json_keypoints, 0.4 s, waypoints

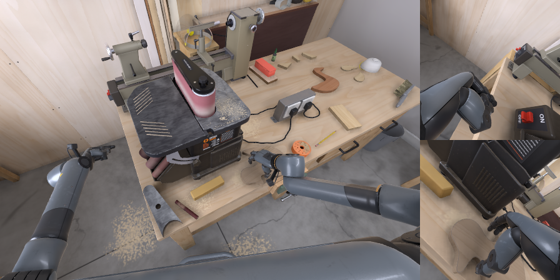R 484 -273 820, 5 -8 -100, 89 46 1, 75, tips 17 1 123, 28 91 125, 6 93 125, -13 40 67. L 617 360 889, 51 -75 -42, -59 -67 46, 0, tips 23 -44 81, 23 -47 124, 6 -44 75, -13 -40 67. Base. Head -7 54. Camera 123 -9 1580, 58 -7 -81, -12 -99 0
{"right": {"points": [477.8, -263.8, 939.7, 441.5, -295.3, 820.0, 525.6, -251.5, 820.5], "thumb": [16.9, 0.8, 123.4], "index": [27.6, 91.0, 125.2], "middle": [5.6, 93.3, 124.6], "ring": [-13.1, 40.2, 66.5]}, "left": {"points": [555.6, 449.8, 940.0, 611.3, 353.6, 893.7, 623.1, 366.9, 884.6], "thumb": [23.2, -43.5, 80.6], "index": [23.5, -47.1, 123.7], "middle": [5.6, -43.8, 75.0], "ring": [-13.1, -39.8, 67.1]}, "base": [0.0, 0.0, 0.000], "head": [-0.119, 0.951]}

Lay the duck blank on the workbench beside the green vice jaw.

{"right": {"points": [449.3, -292.3, 988.6, 443.0, -302.7, 860.1, 523.3, -259.7, 888.0], "thumb": [16.8, 0.8, 123.3], "index": [27.6, 93.0, 124.2], "middle": [5.6, 94.0, 124.6], "ring": [-13.2, 40.2, 66.6]}, "left": {"points": [555.5, 449.7, 940.2, 611.2, 353.5, 893.9, 623.1, 366.8, 884.8], "thumb": [23.3, -44.5, 80.7], "index": [23.5, -48.1, 123.7], "middle": [5.6, -43.8, 74.9], "ring": [-13.0, -39.8, 67.0]}, "head": [-0.118, 0.950]}
